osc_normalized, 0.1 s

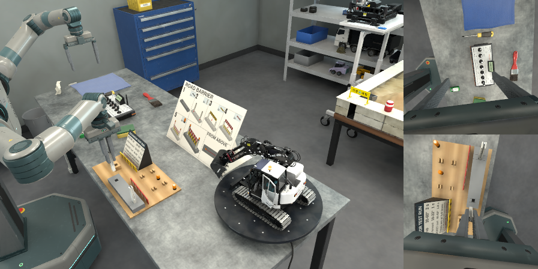R 449 -381 125, 0 1 -100, -98 -18 0, 11. L 509 276 305, 0 0 -100, 98 18 0, 128. Base. Camera 373 -1454 878, 35 76 -55, 89 -45 -6

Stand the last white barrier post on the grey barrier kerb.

[0.000, -0.012, -0.051, 0.000, 0.000, 0.000, 1.00, 0.000, -0.002, 0.001, 0.000, 0.000, 0.000, -1.00, 0.000, 0.000, 0.000]
